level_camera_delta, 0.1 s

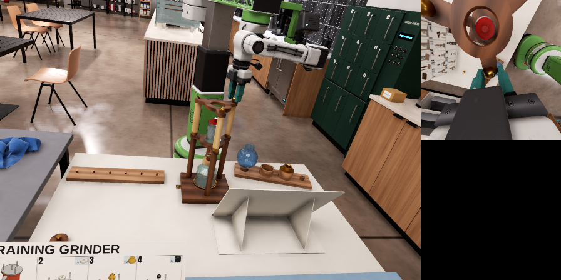R 157 376 1116, 0 100 -1, -61 1 79, 32. Base. Camera 818, 7 47 88, 99 -15 0

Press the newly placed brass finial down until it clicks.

R500504500
